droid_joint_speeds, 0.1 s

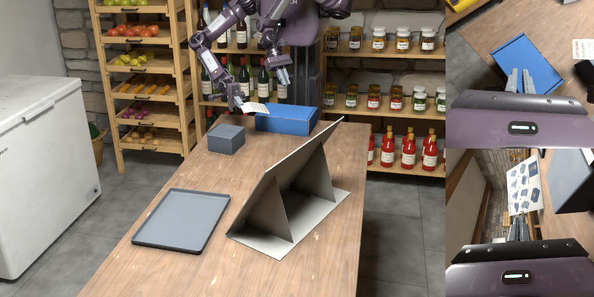R joints 42 42 -84 93 27 4 -35, 588 -9 996, 72 70 0, 0 0 -100, 0. L joints 121 -17 -119 120 -84 11 90, 345 83 1021, 37 53 -76, 82 -57 0, 10. Torso joints 802. Base. Camera 2157 848 1694, -76 -47 -45, -49 87 -6

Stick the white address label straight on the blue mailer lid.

[0.20, 0.03, -0.09, -0.13, -0.39, 0.65, 0.14, 1.00, 0.00, 0.00, 0.00, 0.00, 0.00, 0.00, 0.00, 0.91, 0.000, 0.000, 0.000, 0.00]
